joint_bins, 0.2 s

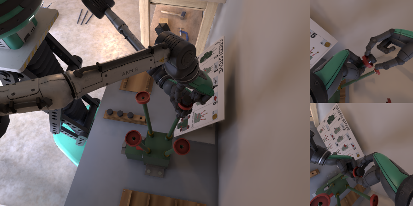R joints 97 37 -107 84 85 -56 21, 561 -142 398, -16 -15 -98, 87 45 -21, 32, tips 16 23 124, 24 69 125, 6 70 125, -10 41 61, -22 41 54. L joints 35 3 -53 53 -13 20 143, 554 -168 345, 1 -99 13, -99 1 14, 0, tips 16 -46 121, 24 -52 126, 5 -42 121, -10 -43 56, -22 -42 51. Torso joints 447. Base. Camera 511 -445 883, -7 49 -87, 99 17 2

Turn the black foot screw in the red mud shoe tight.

114 125 146 99 182 119 14 83 128 128 128 128 128 128 128 128 128 128 128 128 128 128 129 128 128 128 127 128 128 128 0 128 128 128 128 128 128 128 128 128 128 128 128 128 128 128 129 128 128 128
